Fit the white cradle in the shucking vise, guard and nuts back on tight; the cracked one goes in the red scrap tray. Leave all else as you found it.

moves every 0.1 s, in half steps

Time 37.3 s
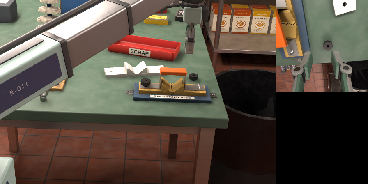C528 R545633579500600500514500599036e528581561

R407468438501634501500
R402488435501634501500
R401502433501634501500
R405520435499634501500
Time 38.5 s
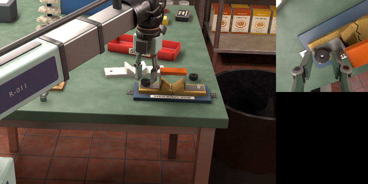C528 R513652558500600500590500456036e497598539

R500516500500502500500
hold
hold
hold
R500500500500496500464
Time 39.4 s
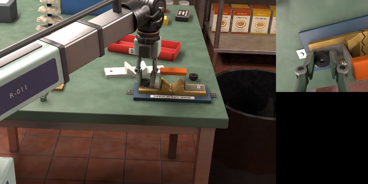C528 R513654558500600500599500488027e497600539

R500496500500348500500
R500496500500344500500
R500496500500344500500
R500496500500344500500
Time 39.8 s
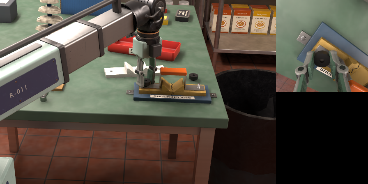C528 R513654558500600500572500569027e497600539

R500496500500344500500
R501496501500344500500
R501496501500342500500
R501496501500342500500
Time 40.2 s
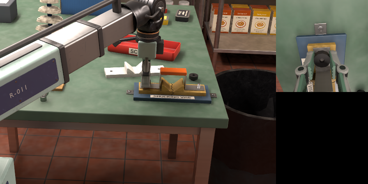C528 R513654558500600500491500600027e497600539

R501496501500342500500
R501496501500344500500
R501496501500344500500
R501496501500344500500
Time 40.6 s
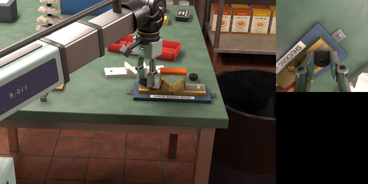C528 R513654558500600500417500556027e497600539

R501496501500342500500
R500496503500342500500
R500496503500342500500
R500496503500344500500
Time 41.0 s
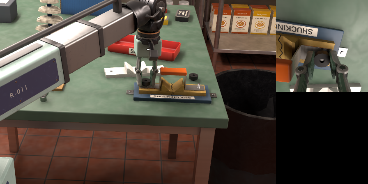C528 R513654558500600500405500470027e497600539

R500496503500344500500
R500496503500344500500
R500496503500342500500
R500496503500342500500
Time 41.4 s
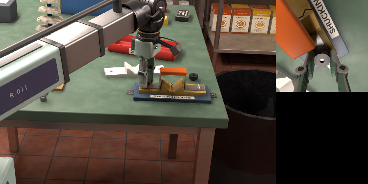C528 R513654558500600500463500407027e498600539

R499496501500342500500
R499496501500344500500
R499496501500352500500
R499496501500392500500
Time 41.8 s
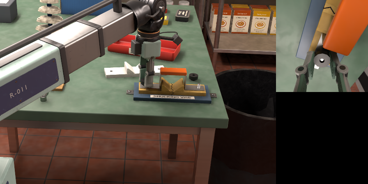C528 R513654558500600500547500412027e497600539

hold
hold
hold
R499496501500498500500
hold
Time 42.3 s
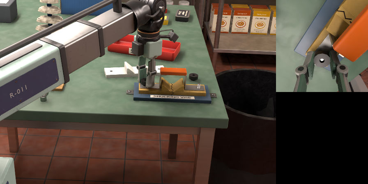C528 R513654558500600500561500421027e497600539

hold
hold
R499496501500504500510
R499498501500514500509
R499498501500556500500
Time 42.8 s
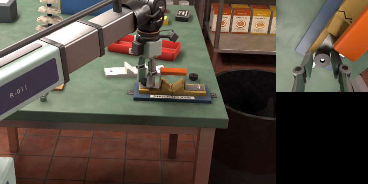C528 R513653558500600500560500420037e497600539

R501502499500600500500
R501504499500636500500
R500502497500650500500
R499502499500656500500
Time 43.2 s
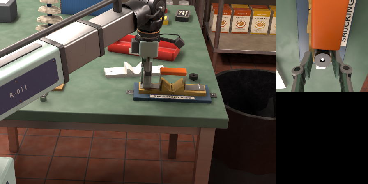C528 R513654558500600500499500400036e497600539

R500500500500656500500
R500500500500656500500
R500500500500656500500
R500500500500656500500
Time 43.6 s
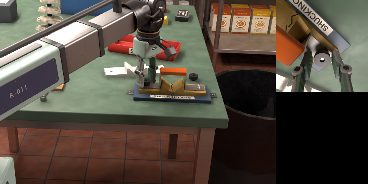C528 R513654558500600500422500438036e497600539

R500500500500656500500
R500500500500656500500
R500500500500658500500
R500500500500658500500
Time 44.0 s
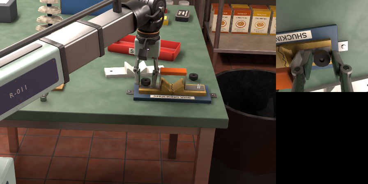C528 R513654558500600500402500522036e497600539

R500500500500658500500
R500500500500656500500
R500500500500656500500
R500500500500656500500
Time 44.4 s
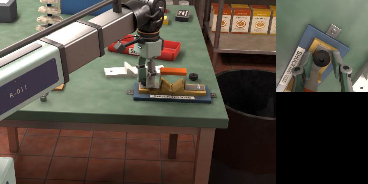C528 R513654558500600500456500590036e497600539

R500500500500656500500
R500500500500656500500
R500500500500656500500
R500500500500658500500
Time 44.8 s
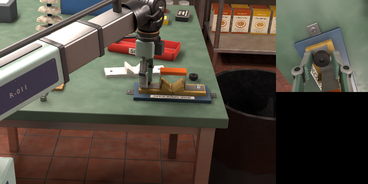C528 R513654558500600500542500591036e497600539

R500500500500658500500
R500500500500658500500
R500500500500656500500
R500500500501656499500
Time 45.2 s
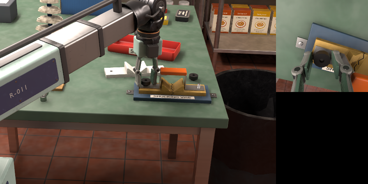C528 R513654558500600500597500524036e498600539

R500500500501648499500
R500500500500608500500
hold
R500500500500522500500
